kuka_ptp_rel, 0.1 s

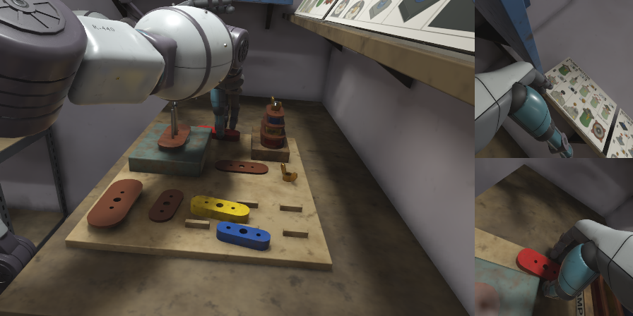R joints 69 7 -80 81 62 -54 -12, 598 294 46, 1 0 -100, 17 99 0, 53, tips 22 21 153, 30 94 154, 6 95 155. L joints -18 39 16 125 64 11 54, 534 388 321, 73 -68 8, -62 -71 -34, 119, tips 21 13 152, 30 -130 154, 6 -130 154. Torso joints 541. Camera 651 -528 350, -1 90 -43, 100 5 7

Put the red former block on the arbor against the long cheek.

R: PTP_REL {A1 -0.26, A2 -0.08, A3 -0.08, A4 -0.32, A5 -0.11, A6 0.26, A7 -0.23}
R: GRIP(44.0)
